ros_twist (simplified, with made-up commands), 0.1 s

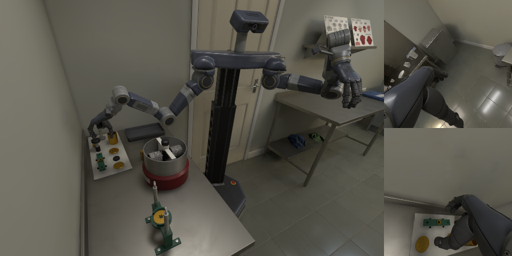R 293 -733 241, -1 -1 -100, -9 -100 1, 67, tips 15 6 124, 24 87 126, 6 87 125, -10 40 66, -21 39 60. L 488 252 499, 0 0 -100, -100 0 0, 96, tips 15 12 123, 21 -106 124, 4 -106 125, -13 -107 122, -28 -104 102. Base. Camera 1101 -406 734, -86 12 -49, 12 99 4

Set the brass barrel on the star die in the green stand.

right_twist: {linear: {x: -0.212, y: -0.064, z: -0.051}, angular: {x: 0.02, y: -0.03, z: -0.18}}
right_gripper: {position: 0.067}
right_thumb: {thumb_x: 0.000, thumb_y: 0.000, thumb_z: 0.000}
right_index: {index_x: 0.000, index_y: 0.000, index_z: 0.000}
right_middle: {middle_x: 0.000, middle_y: 0.000, middle_z: 0.000}
right_ring: {ring_x: 0.000, ring_y: 0.000, ring_z: 0.000}
right_little: {little_x: 0.000, little_y: 0.000, little_z: 0.000}
left_twist: {linear: {x: 0.000, y: 0.000, z: 0.000}, angular: {x: 0.00, y: 0.00, z: 0.00}}
left_gripper: {position: 0.096}
left_thumb: {thumb_x: 0.000, thumb_y: 0.000, thumb_z: 0.000}
left_index: {index_x: 0.000, index_y: 0.000, index_z: 0.000}
left_middle: {middle_x: 0.000, middle_y: 0.000, middle_z: 0.000}
left_ring: {ring_x: 0.000, ring_y: 0.000, ring_z: 0.000}
left_little: {little_x: 0.000, little_y: 0.000, little_z: 0.000}
cmd_vel: {linear: {x: 0.000, y: 0.000}, angular: {z: 0.00}}
